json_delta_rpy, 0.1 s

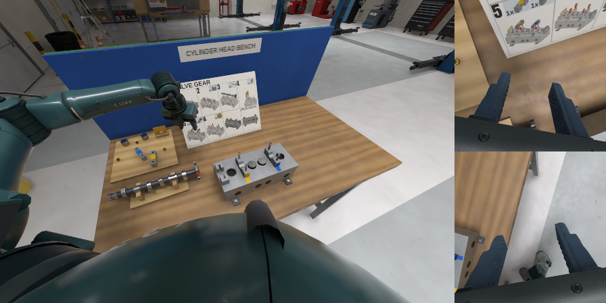R 376 -418 389, 28 -15 -95, -51 -86 -1, 58. L 546 250 181, 35 0 -94, 2 -100 0, 46. Base. Head 10 49. Camera 106 14 569, 65 12 -75, 18 -98 0

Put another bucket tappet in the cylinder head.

{"left": {"position": {"x": 4.2, "y": 23.9, "z": -0.1}, "rotation": {"roll": 0.2, "pitch": -0.1, "yaw": 3.0}}}
